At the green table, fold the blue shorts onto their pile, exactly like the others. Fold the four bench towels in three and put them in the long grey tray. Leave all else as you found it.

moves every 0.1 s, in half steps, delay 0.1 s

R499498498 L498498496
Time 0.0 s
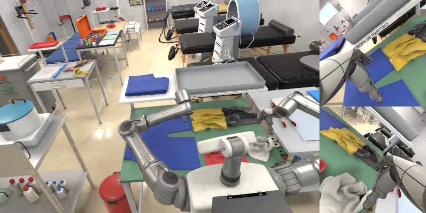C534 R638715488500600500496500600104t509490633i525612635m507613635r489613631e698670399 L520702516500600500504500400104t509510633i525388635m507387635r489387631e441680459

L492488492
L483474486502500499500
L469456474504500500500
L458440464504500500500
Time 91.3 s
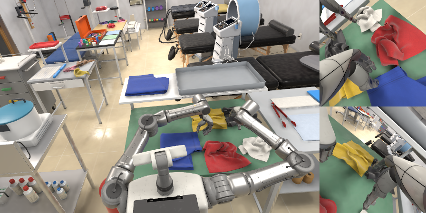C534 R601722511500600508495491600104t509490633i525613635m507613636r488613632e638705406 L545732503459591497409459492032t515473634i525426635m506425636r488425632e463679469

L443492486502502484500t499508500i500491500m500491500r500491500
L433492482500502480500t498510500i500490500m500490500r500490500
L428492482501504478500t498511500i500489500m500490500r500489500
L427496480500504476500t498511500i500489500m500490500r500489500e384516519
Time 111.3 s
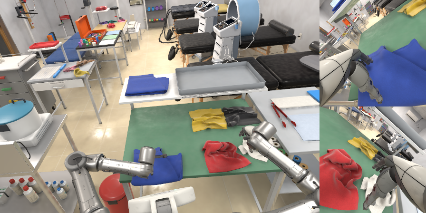C534 R602723461500600508494492600104t509490633i525613635m507613636r489613632e639705353 L462737446499600501524502403104t509510633i525390635m507387635r488387631e379689410

B443506501
B441507502
B443506502
B449506501
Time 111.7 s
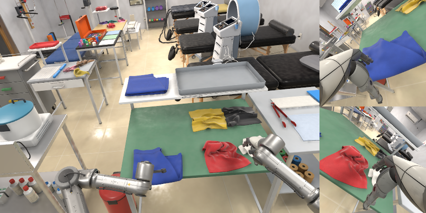C534 R599722437500600509494491599104t509490633i525613635m507613636r489613632e637705330 L460736421499600502525502403104t509510633i525390635m507387635r488387631e377689385

B459505501
B473503501
hold
hold
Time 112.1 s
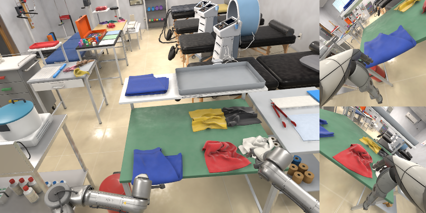C534 R598722422500600509494491599104t509490633i525613635m507613636r489613632e636706318 L459736405499600502525503403104t509510633i525390635m507387635r488387631e376690373

hold
hold
hold
hold
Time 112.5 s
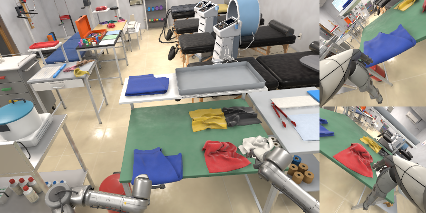C534 R598722423500600508494491599104t509490633i525613635m507613636r489613632e637705318 L459736406499600502525502403104t509510633i525390635m507387635r488387631e376689373

hold
hold
hold
hold
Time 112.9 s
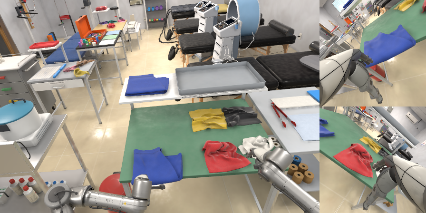C534 R598722422500600508494492599104t509490633i525613635m507613636r489613632e637706318 L459736406499600502525502403104t509510633i525390635m507387635r488387631e376689373

R483498497504498500500t500503501i500495501m500496500r500497500 L498498501507504501500t500497501i500501500m500504500r500504500
R468502497512496501500t501507501i500492501m500493500r500493500 L495500504513506501500t501493501i500505500m500507500r500507500
R448506497519494503500t501509501i500490500m500490500r500491500 L492502508521510502500t502490501i500507500m500510500r500510500
R436508498523494503500t502510500i500490500m500490500r500490500 L491504509525514502500t502490500i501505498m500510500r500510500
